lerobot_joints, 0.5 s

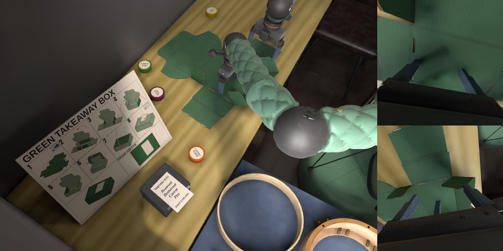R joints 95 30 -89 114 -89 86 12, 663 36 101, 8 9 -99, -95 29 -5, 110. L joints 112 41 -121 108 101 -69 44, 745 179 15, 1 0 -100, -29 -96 0, 99. Torso joints 469. Camera 575 997 976, 21 -49 -84, -92 -39 0
{"right_j1.pos": 95.4, "right_j2.pos": 29.5, "right_j3.pos": -89.1, "right_j4.pos": 114.1, "right_j5.pos": -88.9, "right_j6.pos": 85.7, "right_j7.pos": 11.7, "right_grip.pos": 100, "left_j1.pos": 112.1, "left_j2.pos": 40.7, "left_j3.pos": -121.3, "left_j4.pos": 108.1, "left_j5.pos": 100.9, "left_j6.pos": -69.5, "left_j7.pos": 44.1, "left_grip.pos": 90, "t1.pos": 469.5}

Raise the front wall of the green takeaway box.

{"right_j1.pos": 96.2, "right_j2.pos": 29.9, "right_j3.pos": -91.4, "right_j4.pos": 110.3, "right_j5.pos": -94.1, "right_j6.pos": 84.6, "right_j7.pos": 7.9, "right_grip.pos": 100, "left_j1.pos": 111.8, "left_j2.pos": 40.0, "left_j3.pos": -122.2, "left_j4.pos": 108.2, "left_j5.pos": 99.5, "left_j6.pos": -69.5, "left_j7.pos": 44.9, "left_grip.pos": 91, "t1.pos": 465.1}
